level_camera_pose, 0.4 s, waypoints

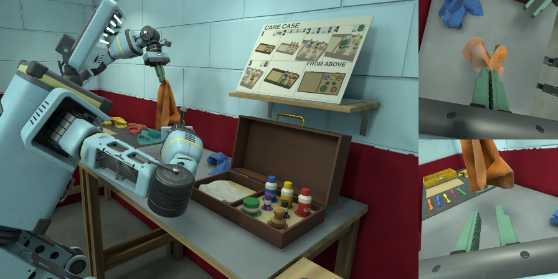R -134 266 1148, -24 13 96, 97 0 24, 24. L -209 83 1378, 29 91 -28, -71 1 -70, 2. Base. Camera 477, 1 25 97, 100 -3 0
R466567537476513596597500524024 L448521594529591472429501430002 B500500500

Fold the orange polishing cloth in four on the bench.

R466566537476513596597500524024 L444518590530590470429501430001
